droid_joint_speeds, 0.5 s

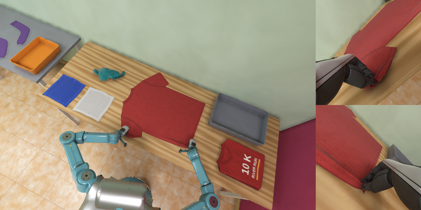R joints 80 48 -76 95 47 -63 51, 624 -251 17, 0 0 -100, 100 3 0, 0, tips 15 37 126, 22 50 126, 5 51 125. L joints 72 65 -77 130 36 -73 72, 481 253 16, 0 0 -100, -100 -3 0, 0, tips 16 -38 125, 22 -51 126, 5 -47 124. Torso joints 210. Base. Camera 230 -47 1296, 43 13 -90, 44 -90 8

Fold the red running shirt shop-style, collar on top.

[0.02, 0.04, 0.02, 0.08, 0.02, -0.05, 0.02, 1.00, 0.000, 0.000, 0.000, 0.000, 0.000, 0.000, 0.000, 0.000, 0.000, 0.04, 0.03, 0.04, 0.06, 0.07, -0.05, -0.01, 1.00, 0.000, 0.000, 0.000, 0.000, 0.000, 0.000, 0.000, 0.000, 0.000, 0.000, 0.000, 0.000, 0.000]
